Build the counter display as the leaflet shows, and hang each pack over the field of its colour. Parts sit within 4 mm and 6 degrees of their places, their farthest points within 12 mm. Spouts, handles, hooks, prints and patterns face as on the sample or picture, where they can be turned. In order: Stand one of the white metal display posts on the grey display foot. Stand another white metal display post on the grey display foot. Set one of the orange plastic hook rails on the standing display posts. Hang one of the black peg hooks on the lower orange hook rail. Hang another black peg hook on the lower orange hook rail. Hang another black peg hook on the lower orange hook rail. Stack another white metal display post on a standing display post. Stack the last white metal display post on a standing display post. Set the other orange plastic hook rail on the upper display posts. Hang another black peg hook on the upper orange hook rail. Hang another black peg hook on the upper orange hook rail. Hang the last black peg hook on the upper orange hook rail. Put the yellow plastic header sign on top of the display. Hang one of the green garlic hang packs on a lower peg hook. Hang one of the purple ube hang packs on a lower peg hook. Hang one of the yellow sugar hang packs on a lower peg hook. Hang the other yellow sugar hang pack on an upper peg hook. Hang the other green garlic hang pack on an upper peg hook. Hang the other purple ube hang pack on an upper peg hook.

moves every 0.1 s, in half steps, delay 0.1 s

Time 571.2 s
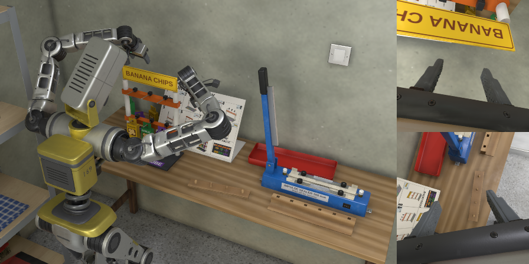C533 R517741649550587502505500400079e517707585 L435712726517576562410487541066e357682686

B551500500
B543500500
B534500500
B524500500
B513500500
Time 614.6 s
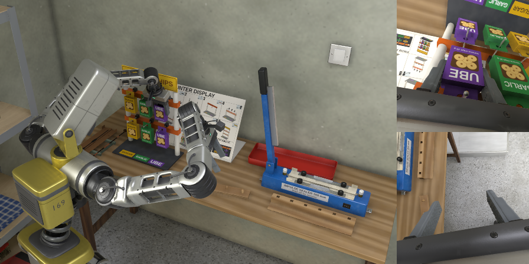C533 R517741566549587489478500402079e498707502 L455764693514595529411499545055e377714659

hold
L496496491
L489490477
L481484466
L479482461
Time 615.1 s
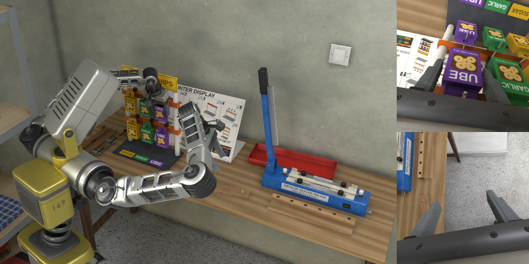C533 R517741566549587489478500402079e498707502 L453762690514595529411499545066e374712660

L475482452500500500510
L469486436
L461492425498500499516
L456496418e460476500
L461500425499500502507
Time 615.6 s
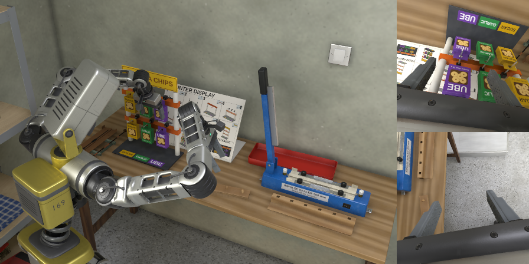C533 R517741566549587489478500402079e498707502 L444759673515595529411500546093e363706661

L472502444
L483502467
L493500487
L499500497
hold
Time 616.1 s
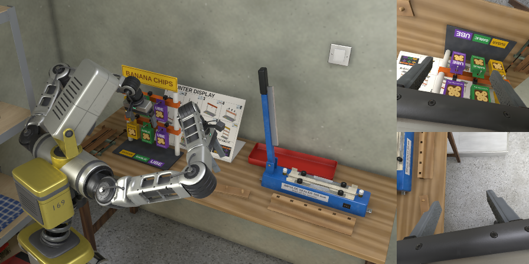C533 R517741566549587489478500402079e499707502 L439759662514595529411499546100e361704661

L500500500
hold
hold
hold
hold
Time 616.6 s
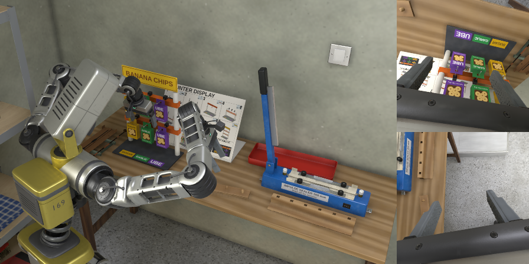C533 R517741566549587489478500402079e499707502 L439759662514595529411499546100e361704661

hold
hold
hold
hold
hold
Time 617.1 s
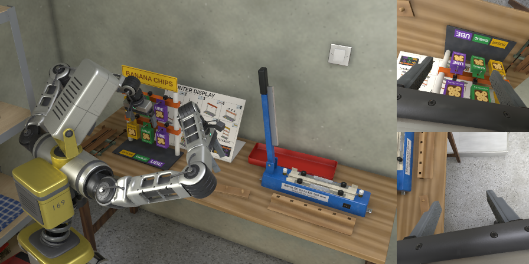C533 R517741566549587489478500402079e498707502 L439759662514595529411499546100e361704661

done
